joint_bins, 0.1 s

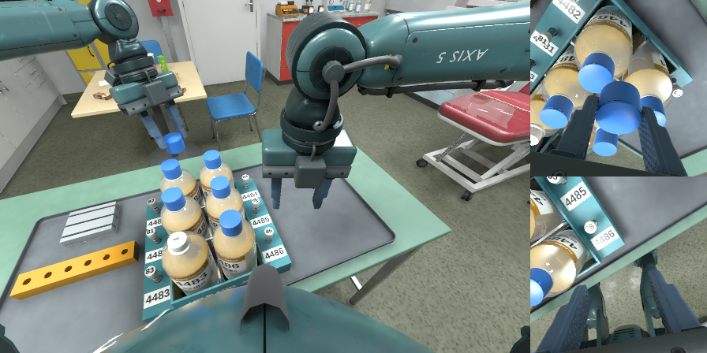R joints 113 27 -93 120 -69 86 -89, 322 -52 265, 0 0 -100, 1 -100 0, 56. L joints 115 41 -111 83 125 -88 89, 490 203 271, -16 -21 -96, 78 -63 0, 39. Torso joints 419. Base. Head 0 45. Camera 111 0 530, 71 0 -71, 0 -100 0

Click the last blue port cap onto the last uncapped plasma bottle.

128 128 128 128 128 128 128 130 135 137 128 152 129 132 141 67 128 128 128 128 128 128
